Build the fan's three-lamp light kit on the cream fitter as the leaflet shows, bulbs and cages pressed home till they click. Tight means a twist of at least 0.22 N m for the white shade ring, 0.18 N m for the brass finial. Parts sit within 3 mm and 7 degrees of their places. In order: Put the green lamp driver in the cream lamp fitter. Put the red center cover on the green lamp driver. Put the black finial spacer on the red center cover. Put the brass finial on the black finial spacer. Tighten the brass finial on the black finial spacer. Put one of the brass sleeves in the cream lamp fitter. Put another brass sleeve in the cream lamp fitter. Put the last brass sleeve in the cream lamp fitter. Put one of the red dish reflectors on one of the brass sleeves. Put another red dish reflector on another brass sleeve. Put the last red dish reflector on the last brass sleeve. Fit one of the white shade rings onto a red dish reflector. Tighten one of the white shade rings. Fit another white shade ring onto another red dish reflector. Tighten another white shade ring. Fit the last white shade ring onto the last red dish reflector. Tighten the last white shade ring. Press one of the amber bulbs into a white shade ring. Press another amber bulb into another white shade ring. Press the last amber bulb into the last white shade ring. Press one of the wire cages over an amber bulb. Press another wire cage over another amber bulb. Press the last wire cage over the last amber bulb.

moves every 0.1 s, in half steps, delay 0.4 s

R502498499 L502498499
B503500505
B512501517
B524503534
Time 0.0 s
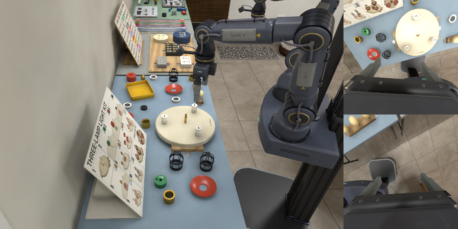C537 R612644606500600500533500594110e678563569 L530639468500600500533500594110e598564433

B536505549
B544507560
B549508569
B551509572
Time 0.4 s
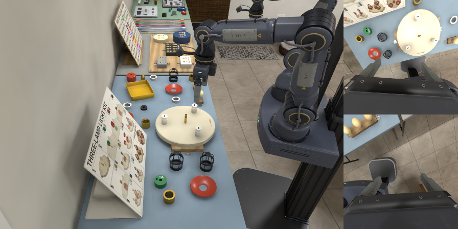C537 R607644605500600500530500595110e674563570 L529639465500600500530500595110e598564432

B548508569
B544507562
B534505548
B525504535
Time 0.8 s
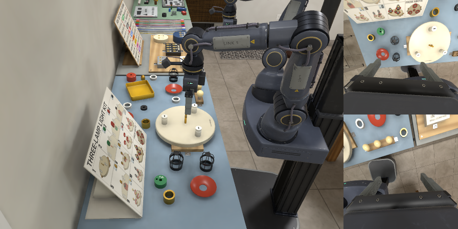C537 R574644600500600500515500599110e645563575 L519639449500600500515500599110e592564427

B512502517
L506498501
hold
hold
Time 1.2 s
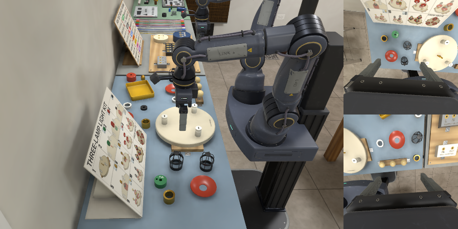C537 R536644585501600500496500600110e614563575 L511639427500600500496500600110e588564420

hold
hold
hold
hold
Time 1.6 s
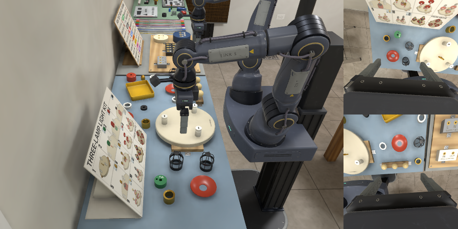C537 R534644584500600500494500600110e609563574 L511639425500600500495500600110e587564418

R482510505499502503464 L496518498500504500460
R457524512499504506500 L489542495500508500460
R434538521500506507500 L482568491500510500460
R420546525500506507500 L478582489500510500464
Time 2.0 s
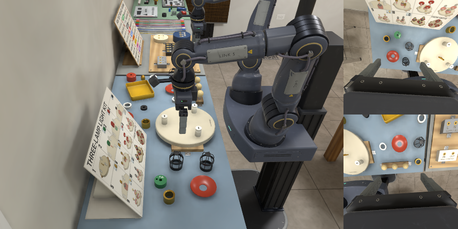C537 R533644584500600500495500600110e608563574 L511639425500600500495500600110e587564418

R410552527500504507500 L475592485500510500500
R405552528500504507500 L474596486500510500500
R407552527501506509500 L474594486499510503500
R407552527501506509500 L475596485499510503500
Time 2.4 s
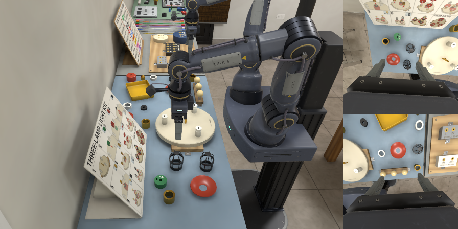C537 R523650587497600500498500600086e600563576 L508649424500600500500500600079e583565418

R407552527501504509500 L477594487501510502500
R405552528500504507500 L475594488500510500500
R405552528500506507500 L478592489500512500500
R405552528501506509500 L480586489501512502500
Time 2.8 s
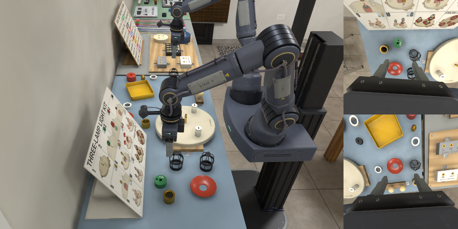C537 R504661593492600500501500600074e579566579 L502670421500600500508500600064e570570417

R407552530501506509500 L486572490499510503500
R405552528501506509500 L491558494498510501500
R405552528501504509500 L496542498500510500500
R405552528501504509500 L499528498501510502500
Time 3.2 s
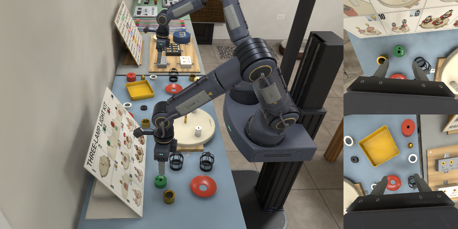C537 R484672598488599500505500600074e560574583 L496690419501600500516500599064e557578414

R410552527501506509500 L500512500
R416550526501506509500
R428546522501506509500
R445538515501504509500
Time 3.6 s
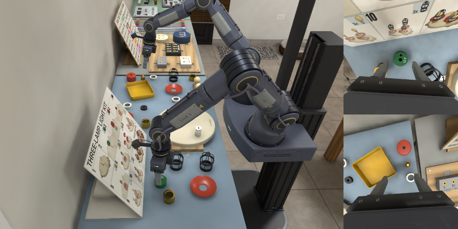C537 R464684605483599501508500600074e543587585 L494701418501600500523500597064e549585413

R463530510501504509500
R480522506500504507500
R492510503501504504500
hold
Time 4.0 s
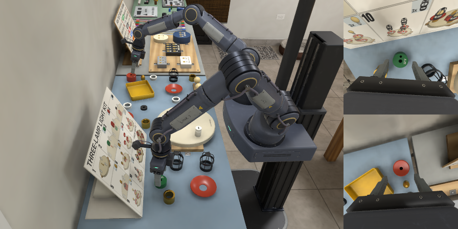C537 R448694610478598503512500599074e530604586 L494702418500600500524500597064e548586412

hold
R502498499
hold
hold
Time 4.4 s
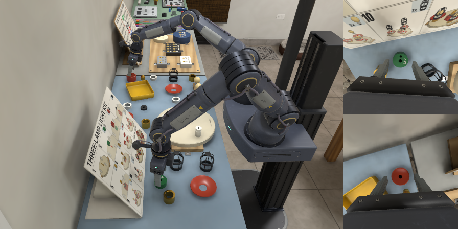C537 R444699611475597504515500599074e527610587 L494702418500600500524500597064e548586412

L503498498
R503496498
hold
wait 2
L502510499
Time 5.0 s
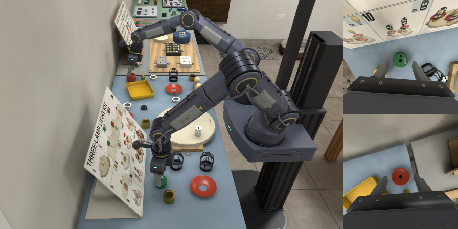C537 R443699611475597504515500599074e527610587 L494702418500600500524500597064e548586412

L502522499499500498500
L502532499
L500532500
L502524499
L502512499
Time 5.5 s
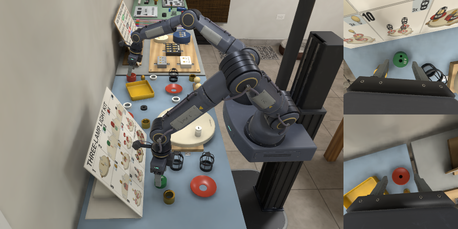C537 R444698611475597504515500599074e527610587 L494703418500600500524500597064e548586412

hold
hold
hold
L502498499500500500471
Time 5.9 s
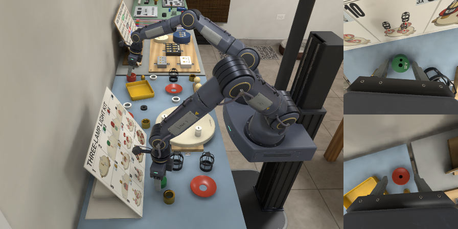C537 R444698611475597504515500599074e527610587 L494709418501600500524500597064e544590412

hold
hold
hold
hold
hold
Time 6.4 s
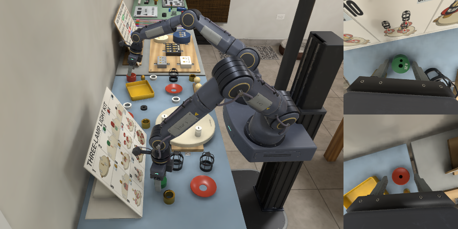C537 R444698611475597504515500599074e527610587 L494710418501600500524500597063e544590412

L503488501
L503466501
L502436503501508502500
L504412509501522502500
L510402525500532500500
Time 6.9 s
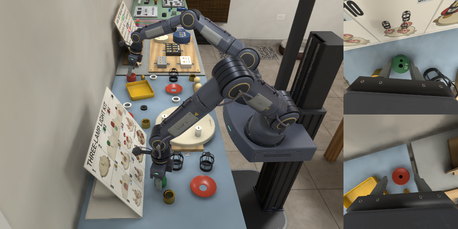C537 R444698611475597504515500599074e527610587 L494710418501600500524500597046e544590412

L516408545499534498500
L523424566499536498500
L530446584500536500500
L534468596500536500500
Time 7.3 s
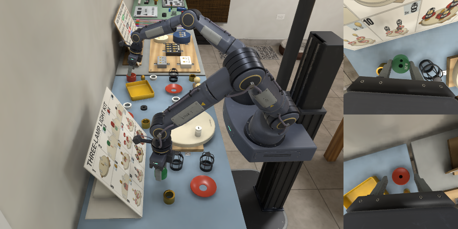C537 R444698611475597504515500599074e527610587 L495698418500600500531500595046e551584412

L534484600502534499500
L535496605502534499500
L534500603500536500500
L535500605500536500500
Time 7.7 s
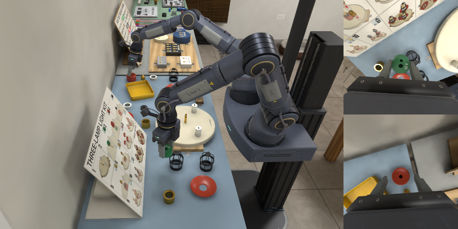C537 R444698611475597504515500599074e527610587 L500681434500600499557501582046e559575416

L535500602502534499500
L536500603502536499500e475506531
L535502605500536500500
L535502602500536500500
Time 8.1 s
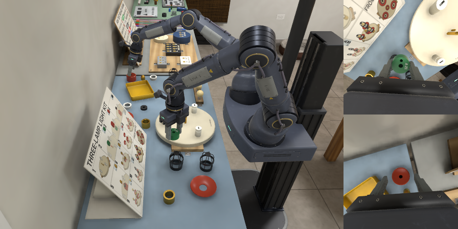C537 R444698611475597504515500599074e527610586 L507681455500600499576501565046e559573422

L534504600501536502500
L530506586503536501500
L526508570502534499500
L519510553500534500500
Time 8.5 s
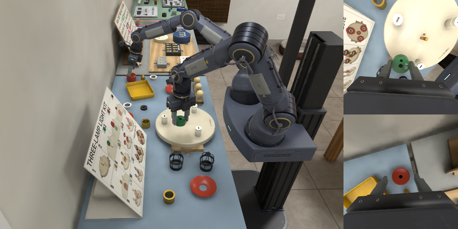C537 R444698611475597504515500599074e527610586 L514681477500600499590500544046e555573430

L512512533500534500500
L507512514502528499500
hold
L502500499501504502500
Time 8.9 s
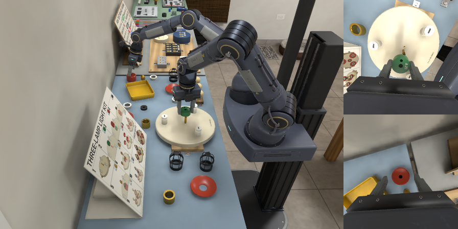C537 R444698611475597504515500599074e527610586 L519682493500600499598500522046e550575439

hold
hold
L502502496
L502506496
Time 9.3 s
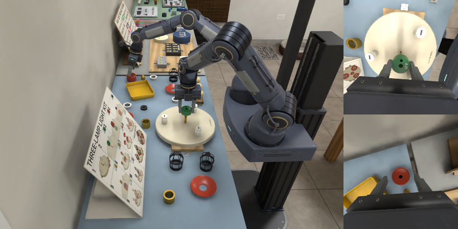C537 R444699611475597504515500599074e527610586 L521685498501600500600499503046e547578442

L502510496
L502510499
L502512499
L502514499
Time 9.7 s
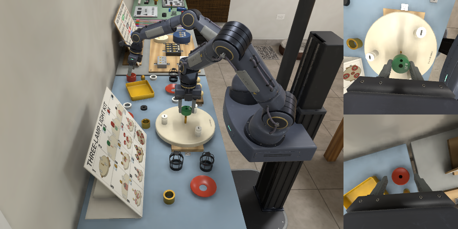C537 R444698611475597504515500599074e527610587 L521685498500600500600500503046e547577442

L502518499
L502520499
L502518499
L502512499
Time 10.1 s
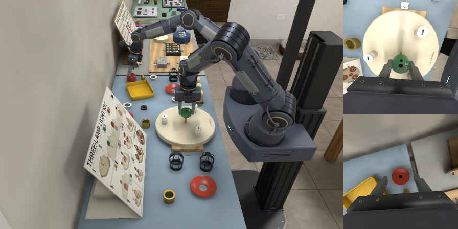C537 R444699611475597504515500599074e527610587 L521687498500600500600500503046e546578443

L502506499
hold
hold
R502512499 L503508498
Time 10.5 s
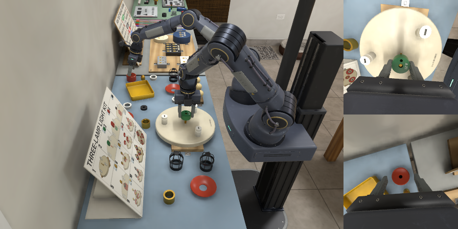C537 R444699611475597504515500599074e527610586 L521692498500600500600500503046e544580444

R502528499501500502500 L503520498
R502542499 L502526499
R503542498 L502524499
R502530499 L502518499
R503516498 L503514498
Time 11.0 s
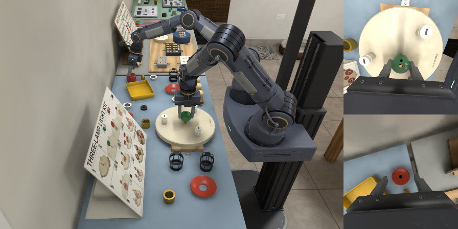C537 R444699611475597504515500599074e527610587 L521693498500600500600500503046e543580445

R502502499 L502510499
L502506499
L502502499
hold
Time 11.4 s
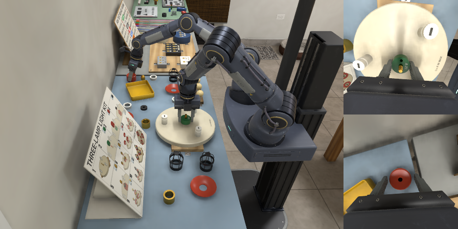C537 R444708611475597504515500599074e525615587 L521698498500600500600500503046e540583447

hold
R502498499500500500471 L502500499500500500516
hold
hold
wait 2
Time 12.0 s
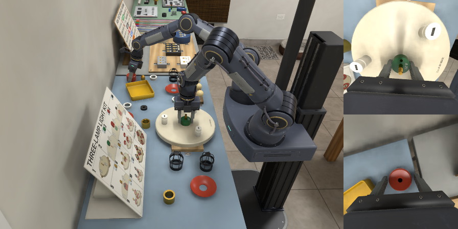C537 R444709611474597504515500599074e525615587 L521700498500600499600500503046e540584448

hold
R503484498 L502486496
R503460498 L502462496
R512440482 L504444478500498500500
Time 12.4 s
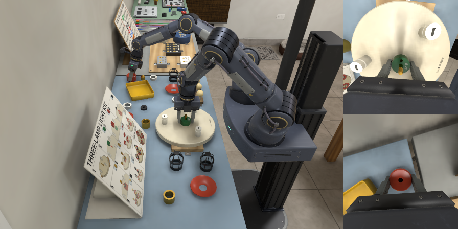C537 R443709611474597504515500599056e525615587 L521700498500600499600500503058e540584448

R532436454500496500500 L508442444500492500500
R548442429 L510444411500488500500
R558458415500496500500 L512452397500488500500
R564474408499496498500 L511456396500490500500
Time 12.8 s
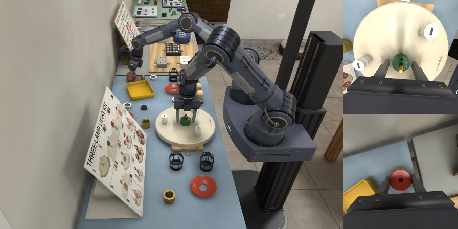C537 R444705611474597504515500599056e526613587 L520697498500600499600500503062e541582447

R565482407499496498500 L511460396500490500500
R565484407500496500500 L512460393500488500500
R565484407500496500500 L512460393500488500500
R566484405500494500500 L512460393500488500500
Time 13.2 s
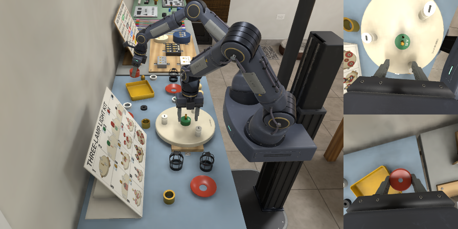C537 R452694598474596504512500599056e533596582 L522685482500600500599500510062e553574432

R567486406 L511464398500488500500
R567486406499496498500 L509470407499488498500
R565486407499496498500 L509478421499490498500
R564486406499494498500 L507488439500490500500
